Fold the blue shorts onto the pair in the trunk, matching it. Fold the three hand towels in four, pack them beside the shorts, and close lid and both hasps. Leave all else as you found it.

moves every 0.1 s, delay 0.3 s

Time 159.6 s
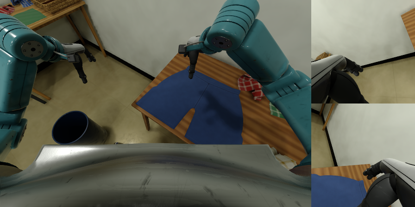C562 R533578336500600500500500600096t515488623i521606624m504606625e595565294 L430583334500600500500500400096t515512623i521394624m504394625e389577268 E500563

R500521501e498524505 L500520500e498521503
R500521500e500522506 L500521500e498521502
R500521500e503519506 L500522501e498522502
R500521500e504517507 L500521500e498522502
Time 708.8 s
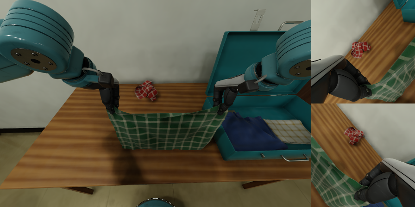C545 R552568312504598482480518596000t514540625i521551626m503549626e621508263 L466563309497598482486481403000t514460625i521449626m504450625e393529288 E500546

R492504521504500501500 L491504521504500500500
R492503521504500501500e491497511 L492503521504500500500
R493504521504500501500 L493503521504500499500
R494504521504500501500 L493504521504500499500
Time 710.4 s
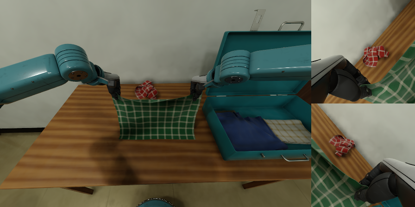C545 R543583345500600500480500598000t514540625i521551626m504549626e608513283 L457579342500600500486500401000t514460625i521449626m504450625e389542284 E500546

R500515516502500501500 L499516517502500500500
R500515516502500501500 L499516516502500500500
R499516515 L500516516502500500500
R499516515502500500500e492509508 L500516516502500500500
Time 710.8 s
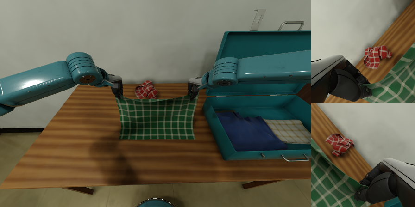C545 R543589352500600502480498598000t514540625i521550626m504549626e605517287 L457585350501600502486502401000t514460625i521449626m504450625e390545286 E500546

R500516515e491508508 L499516516502500500500
R500516514502500500500e493511507 L499517515502500499500
R500517513502500501500e493512507 L499518515502500499500
R500517513502500501500 L499518514502500500500
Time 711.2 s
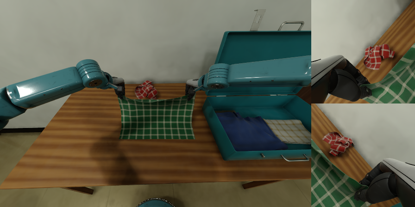C545 R543596359499600505480495598000t514540625i521550626m504549626e602522290 L456592357501600504486504401000t514460625i521449626m504450625e393549287 E500546

R500516512502500500500 L500516513
R500513510 L500513511502500500500
R500510508501500500500 L499511509
R499508506 L500508506
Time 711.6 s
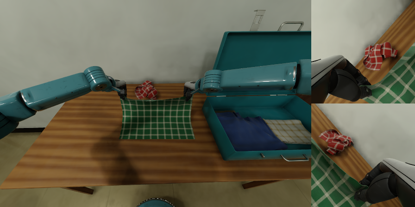C545 R543603365498600507480493598000t514540626i521550626m504549626e599526293 L456599363501600507485507401000t514460625i521449626m504450625e396552288 E500546

R500505503501500500500 L500504503
R500501501
hold
hold
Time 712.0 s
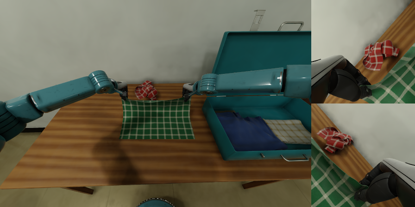C545 R543608368498600508480492598000t514540626i521550626m504549626e596530295 L456604367501600508485508401000t514460625i521449626m504450625e398555289 E500546

hold
hold
hold
hold
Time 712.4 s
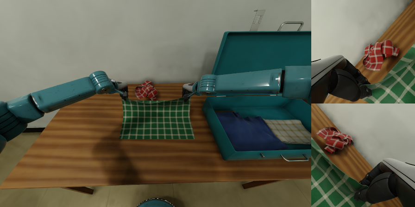C545 R542608368498600509480491598000t514540626i521550626m504549626e596530295 L456605367501600509485509401000t514460625i521449626m504450625e398555289 E500546

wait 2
R501502499500501502500 L499502500500498498500
R502504499500502504500 L499504500500497497500
R503506498500504505500 L498506499500496495500
R503506498500505506500 L498507499501496494500
R503507498500505506500 L497508499501495494500
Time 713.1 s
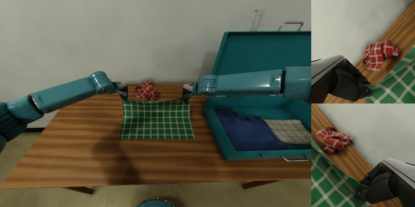C545 R543609368497600509481491598000t514540626i521550626m504549626e597531295 L456605367503600508487509401000t514460625i521449626m504450625e398555289 E500546

R503508498500504506500 L498508499500495494500
R503507498500503505500 L498506499500496495500
R502504499500503503500 L498504499500497497500
R501501499500502502500
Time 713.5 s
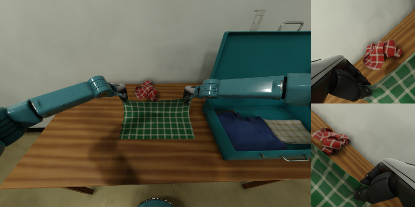C545 R543611367489599509488490599000t514540626i521550626m504549626e599534294 L455608367510599510494510401000t514460625i521449626m504450625e396558287 E500546

L500501500500500499500
hold
L499500500
hold
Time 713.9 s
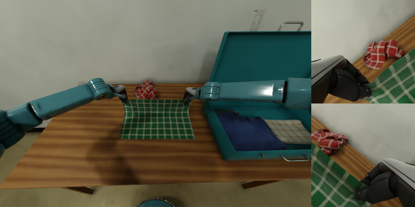C545 R544613367485598510492489599000t514540626i521550626m504549626e601537293 L455609367514598510498510401000t514460625i521449626m504450625e396559286 E500546

hold
L500500500
hold
hold
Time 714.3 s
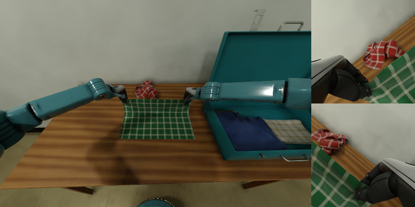C545 R544613367485598509492489599000t514540626i521550626m504549626e601537292 L455609367515598510498510401000t514460625i521449626m504450625e395560286 E500546

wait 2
R500501496 L500501495501500500500
R500501492502499500500 L500501490502500500500
R501502487503499500500 L500502485503500500500
R501502484504500500500e511504492 L500503482504501500500e489502490
R500503482504500500500 L500505480504501500500e488502489
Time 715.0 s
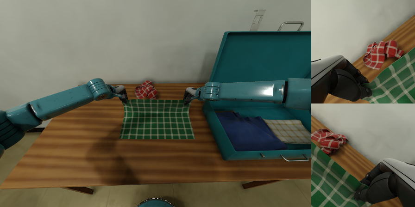C545 R544613366485598510492489599000t514540626i521550626m504549626e602537292 L455610366515598511498511401000t514460625i521449626m504450625e395560285 E500546

R500504482504499500500 L500505479504500500500
R500504482503499500500 L501505479504500500500
R500504482504499501500 L501506480504501500500
R500505482504500501500 L500507481503501500500
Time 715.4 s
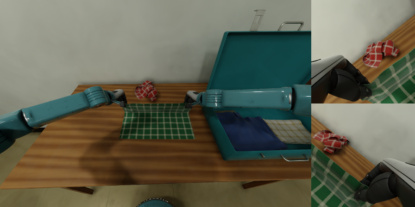C545 R544614360485598515492484598000t514540626i521550626m504549626e606539289 L455611359515598516497516401000t514460625i521449626m504451625e390561281 E500546

R501506482504500500500 L500508481503501501500
R501506482504499500500 L500508480504500501500
R501506482504499501500 L500508480504500500500
R501507482503500501500 L500508481504500500500
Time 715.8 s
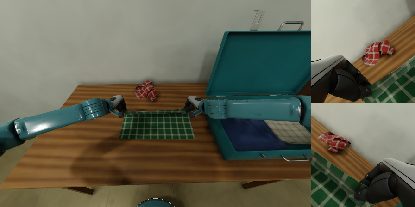C545 R544615353484597520491478597000t514540626i521550626m504549626e611543285 L456613351515597521497522402000t514460625i521449626m504451625e387564276 E500546

R500508483503500500500e505508493 L500510482504500500500
R501509483504500500500e504508493 L501511482503500500500
R501510483504500500500 L500511482503501500500
R501511483503500500500 L500512482503501500500
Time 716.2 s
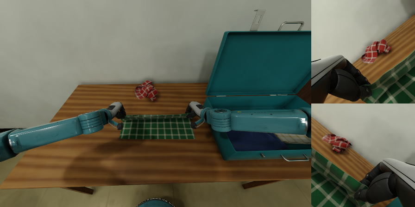C545 R544618345483595525490473596000t514540626i521550626m504549626e615548280 L456616343514595527496528404000t514460625i521449626m504451625e384567270 E500546

R501511484503500500500 L500513483504500500500
R501511484503500501500 L501513484504500500500
R501512484504500501500 L500513485503500500500e498506491
R500511486 L500513486503500500500e499505493
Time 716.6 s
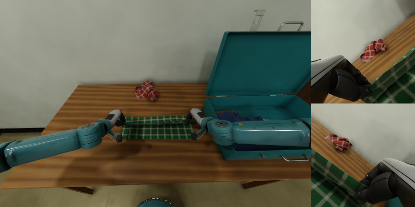C545 R544622339483594530490468594000t514540626i521550626m504549626e616552277 L456621335515594531496532405000t514460625i521449626m504451625e382570265 E500546

R500510488502500500500 L500512488
R501508491502500500500 L500509491502500499500
R501506493502500500500 L500506493
R500503497 L499503496501500500500
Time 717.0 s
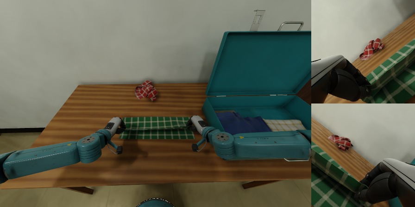C545 R545627332483592535491463593000t514540626i521550626m504549626e617557274 L456626329515592536496537407000t514460625i521449626m504451625e382574261 E500546

hold
R500500500
hold
hold
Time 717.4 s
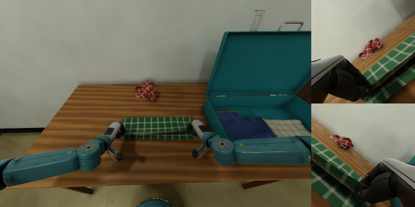C545 R545629329483591537491461592000t514540626i521550626m504549626e618560272 L456629326515591538496539408000t514460625i521449626m504451625e382575259 E500546

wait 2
R501502500503499499500 L500502503502500501500
R501503500505498499500 L500504505505501501500
R500504500506498499500 L500505506506501502500
R500504500506499499500 L500504505506501502500
hold
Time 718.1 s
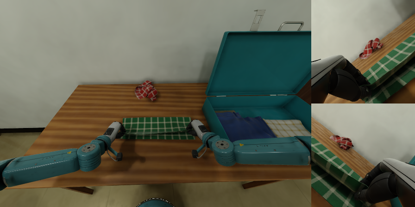C545 R545629329483591538490460591000t514540626i521550626m504549626e618560272 L456629327515591539496540409000t514460625i521449626m504451625e382576259 E500546

R500501500
L500500500
hold
hold
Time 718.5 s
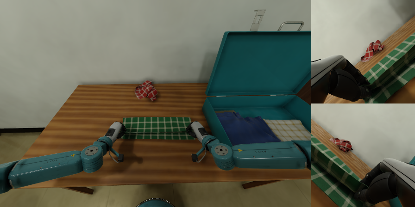C545 R545631329483588545488453588000t514540626i521550626m504549626e617563271 L456631329513588546493547412000t514460625i521449626m504451625e383578258 E500546

Rt502512496i499492497m501497498 Lt502489496i500508497m500503498
Rt501504497i500499499m501504499 Lt502497498i500500499m500497499
Rt501494499i500510501m500512501 Lt501507499i500490500m500488500
Rt501489499i500514501m500517501 Lt501511500i499486501
Rt500487500i500517501m500514500 Lt501513500i500484500m500486500
Rt500492500i500509499m500507499 Lt500508500i500491499m500492500
Ri500503499 Lt500503500i500497499m500496500
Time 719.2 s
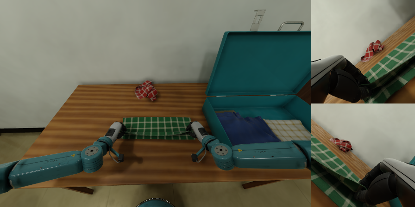C545 R545631330483588545488453588000t515539625i521552626m504552625e617563271 L456631329513588546493547412000t515461624i521448625m504447625e383578258 E500546

hold
hold
hold
hold
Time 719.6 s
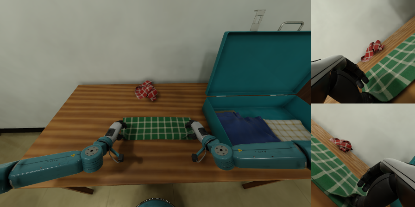C545 R545631330483588545488453588022t515528624i521566625m504565625e617563271 L456631329513588546493547412023t515472624i521434625m504435625e383578258 E500546

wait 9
R504500499501500499500 L497500499
R508500498e504495498 L494500498500500501500
R513500496500500498500 L490499497501500502500
R516499496500500497500 L488499496501500503500
R517498495501501496500 L486499496500500504500
R516497494501500496500 L487498495500500504500
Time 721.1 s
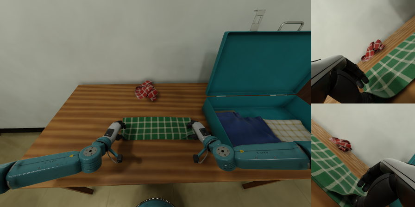C545 R547631329484588545488453587022t515528624i521566625m504565625e618562271 L455631328513588546493547412023t515472624i521434625m504435625e382577258 E500546

R513496494498498495500 L487495495498502504500
R510493494496496495500 L489492494495504504500
R507488495493494496500 L490488496493506504500
R504485497491492497500 L493485497492508503500
